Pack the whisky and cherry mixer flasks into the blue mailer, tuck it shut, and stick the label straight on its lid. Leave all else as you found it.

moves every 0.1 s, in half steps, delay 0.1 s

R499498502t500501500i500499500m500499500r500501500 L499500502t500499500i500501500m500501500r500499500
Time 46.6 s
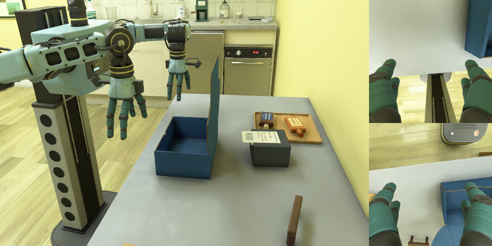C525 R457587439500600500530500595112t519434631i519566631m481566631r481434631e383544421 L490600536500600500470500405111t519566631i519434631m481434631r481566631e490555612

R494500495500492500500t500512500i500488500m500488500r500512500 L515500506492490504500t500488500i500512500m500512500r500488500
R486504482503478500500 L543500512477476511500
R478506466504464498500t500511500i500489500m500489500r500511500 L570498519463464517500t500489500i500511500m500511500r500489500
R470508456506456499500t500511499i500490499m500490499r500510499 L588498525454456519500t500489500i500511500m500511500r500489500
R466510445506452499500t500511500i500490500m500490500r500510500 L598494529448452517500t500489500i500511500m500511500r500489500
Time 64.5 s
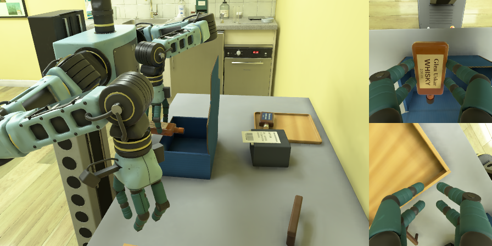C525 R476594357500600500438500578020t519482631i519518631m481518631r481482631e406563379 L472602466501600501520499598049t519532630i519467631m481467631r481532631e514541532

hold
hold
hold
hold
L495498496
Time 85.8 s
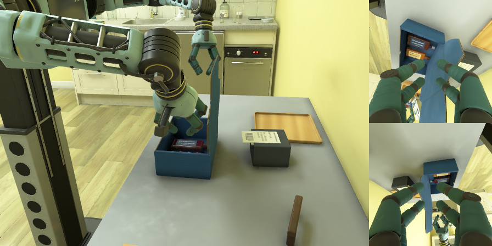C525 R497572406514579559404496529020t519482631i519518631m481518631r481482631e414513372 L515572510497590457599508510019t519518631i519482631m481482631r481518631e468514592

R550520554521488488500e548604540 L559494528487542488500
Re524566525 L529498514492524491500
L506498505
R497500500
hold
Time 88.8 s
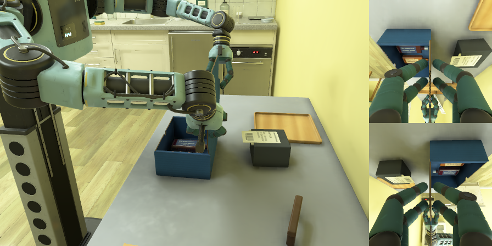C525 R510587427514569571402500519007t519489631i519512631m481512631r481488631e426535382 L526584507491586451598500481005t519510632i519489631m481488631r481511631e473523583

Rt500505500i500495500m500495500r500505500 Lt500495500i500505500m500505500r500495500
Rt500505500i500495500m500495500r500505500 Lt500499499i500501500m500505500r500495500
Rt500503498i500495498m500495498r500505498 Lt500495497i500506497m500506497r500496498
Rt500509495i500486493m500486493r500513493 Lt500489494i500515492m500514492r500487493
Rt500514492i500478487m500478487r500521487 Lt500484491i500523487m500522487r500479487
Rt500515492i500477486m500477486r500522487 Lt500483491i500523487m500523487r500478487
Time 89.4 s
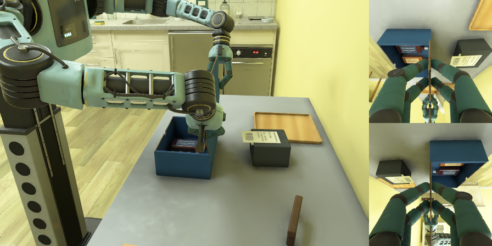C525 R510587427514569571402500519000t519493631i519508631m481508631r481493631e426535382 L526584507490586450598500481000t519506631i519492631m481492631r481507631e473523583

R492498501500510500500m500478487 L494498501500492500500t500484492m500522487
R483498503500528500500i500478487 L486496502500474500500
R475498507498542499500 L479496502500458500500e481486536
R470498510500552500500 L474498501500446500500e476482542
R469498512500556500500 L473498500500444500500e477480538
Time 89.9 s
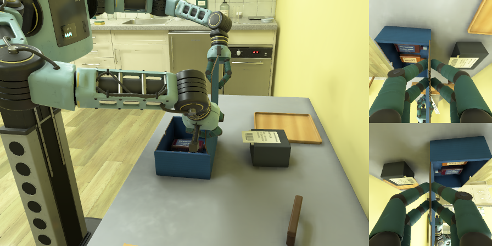C525 R509587427522570568405500530000t519493630i519507631m481507631r481494631e421535379 L525584507496587450600500491000t519505631i519492631m481493631r481506630e471522586

R469498515500558500500 L472498497500442500500e483478530
R471500516500558500500e448472472 L474498495500442500500
R473500520502558501500 L475498494500442500500
R473500523502558501500 L476498492499442502500
R477500525503558500500 L478498489499442502500
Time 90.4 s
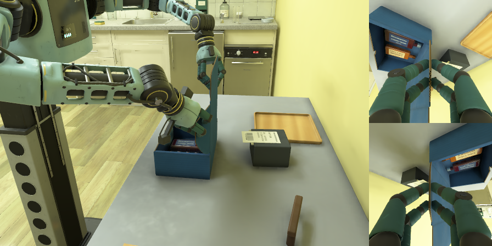C525 R504587430547570554424501565000t518493631i519506630m481507631r481494630e409530372 L520584507516587453595499531000t519506631i519493631m481493631r481506630e467517593

R477500528503558500500 L477498488497440500500
R482500529503558500500 L479498485498440499500
R483500530501558498500 L480498483498440499500
R488500531501558498500 L481498481498442499500
R490500530500560497500 L481498481498442499500
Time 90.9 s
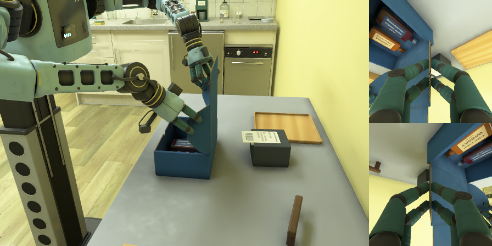C525 R500587434564570532455500589000t518493631i519506630m481507631r481494630e406530371 L516584505533587463575499566000t519506631i519493631m481493631r481506630e468516592

R492500531501560496500 L481498481497442498500
R492502531499560494500 L480500480496440495500
R491504533500560490500 L478500479496442492500
R489506532499558487500 L475504479494444488500
R485510531500556480500 L471508482492446484500
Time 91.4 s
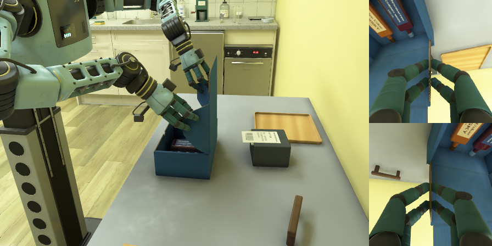C525 R498587440573568505493501600000t519493630i519506630m481507630r481494630e412539376 L513585502547585478544499590000t519506631i519492631m481493631r481506630e472518586

R479518529498548472500 L465514487489452475500
R469526525498538462500 L457522491489464465500
R461534519494524454500 L451530499489478455500
R457542511492510447500 L449536505489492447500e501552476
R458546506487500446500 L451542509490502446500e496556482
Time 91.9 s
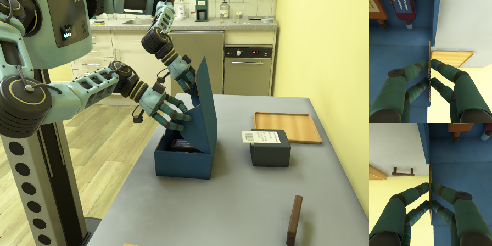C525 R494590445583552481523499597000t519493630i519506630m481507631r481494630e417553386 L507587500567574489515501599000t519506631i519492631m481493630r481506630e475525578

R459550502485492447500 L453546510493508445500e496556482
R467542501488490456500 L463540510496510455500
R479528502491492471500 L475526507497508470500
R490512500495496486500
hold
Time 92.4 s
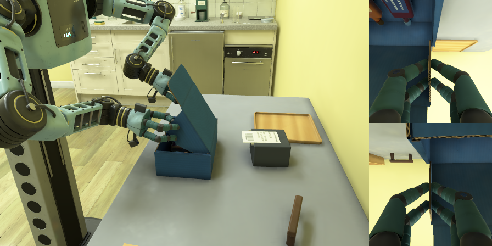C525 R487598445596521481520499598000t519493630i519506630m481507631r481494630e411559388 L499594501586547483519500598000t519506631i519492631m481493631r481506630e474534575

hold
R499500502
Lt500488494i500517491m500517491r500484491
Lt500496498i500506497m500506497r500494497
L497500500t500501500i500499500m500499500r500501500
Lt500503500i500497500m500497500r500503500
Lt500505500i500495500m500495500r500505500
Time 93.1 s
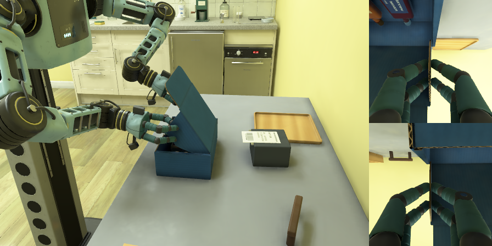C525 R487598445596519481520500598000t519493630i519506630m481507630r481493630e411560389 L499595501587545483520500598000t519507631i519491631m481492631r481507631e474535575

Lt500518500i500483500m500483500r500517500
Lt500530498i500473500m500473500r500529499
Lt500527499i500477500m500477500r500524500
Lt500514500
Lt500503501
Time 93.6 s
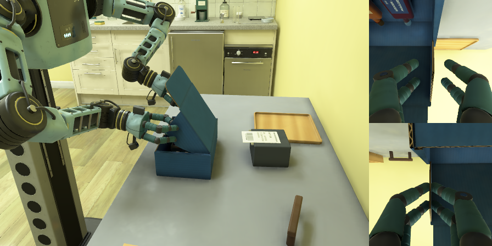C525 R487598445596519481519500598000t519493630i519506630m481507631r481494630e411560389 L499595501587545482520500598050t519535630i519469631m481469631r481531631e474535575

L496498502t500498500r500502500
L485492504t500498500
L471484509499498502500
L456470522498496509500
L453458537497492520500
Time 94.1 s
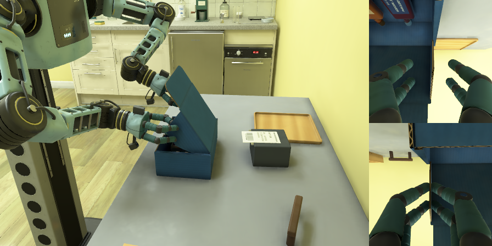C525 R487598445596519481519500598000t519493630i519506630m481507631r481494630e411560389 L497594502587545483520500598057t519537631i519463631m481463631r481537631e473535575

L480454555493486537500
L512458565489482552500e463432597
L538460567487476562500e456422601
L547458561483470564500e456424584
L546448546481462563500e468438554
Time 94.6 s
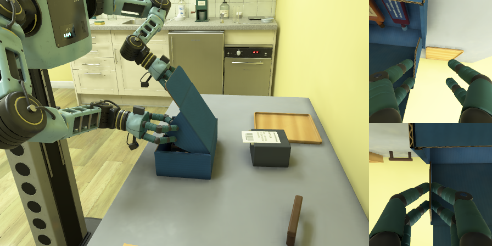C525 R487598445596519481519500598000t519493630i519506630m481507630r481493630e411560389 L495587512574566488509508599057t519537631i519463631m481463631r481537631e469526589

L543442529480456557500
L537434510479450552500
L534430495480444547500
L529426484481440543500
L527426477482440541500
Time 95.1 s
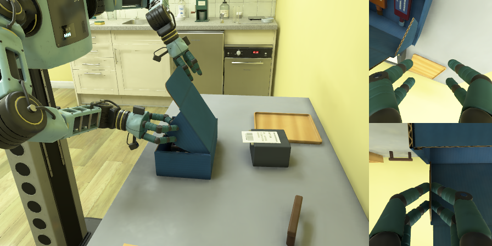C525 R487598445596519481520500598000t519493630i519506630m481507630r481493630e411560389 L503576518546589495473519595057t519537631i519463631m481463631r481537631e465516595

L525430469483438540500
L522436457484438538500e537472436
L516446435484436535500
L508458412486434529500
L498474384488434523500
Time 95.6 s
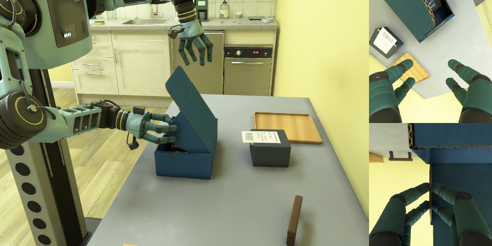C525 R487598445596519481520500598000t519493630i519506630m481507630r481493630e411560389 L508563511520598499431515571057t519537631i519463631m481463631r481537631e472511584

L488490365493436517500
L482502353493438512500
L478508355496444509500e518498360
L466514384495454504500
L455520423494468498500
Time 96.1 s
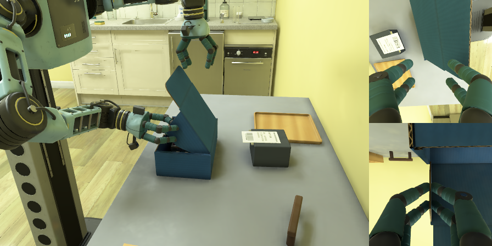C525 R487598445596519481520500598000t519493630i519506630m481507631r481494630e411560389 L506560485507600499406507533057t519537631i519463631m481463631r481537631e480510558

L444528464495482494500
L439536492494492491500
L440544508497498490500
L446554510497500490500
L456564510499500492500t500502500
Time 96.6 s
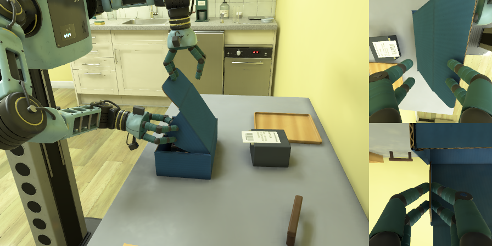C525 R486599445596519481519500598000t519493630i519506630m481507630r481494630e411560389 L496566475510599498402510519056t519536631i519463631m481463631r481536631e480512552

L467572508499500492500
L481576506499502492500t500503500
L490572503499502492500t500504500r500502500
L496554502t500504501r500503501
hold
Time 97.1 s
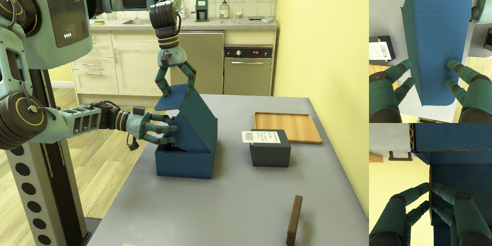C525 R487599445596519481519500598000t519493630i519506630m481507631r481494630e411560389 L491579476516599497403516519057t519536631i519463631m481463631r481535631e480517554

Lt500500501r500504501
Lt500498500
Li500505500m500505500r500496500
Lt500495499i500510499m500510499r500490499
Rt500507497i500489495m500488494r500511495
